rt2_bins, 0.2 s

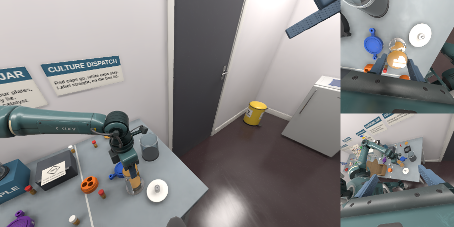R 379 -205 580, 18 77 -62, 83 -45 -32, 110. L 388 165 132, 0 1 -100, -78 -62 0, 57. Base. Head 2 34. Camera 118 4 566, 83 3 -56, 4 -100 0

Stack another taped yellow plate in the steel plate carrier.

0 128 128 128 128 128 128 0 128 128 119 128 128 128 133 128 128 128 128 128
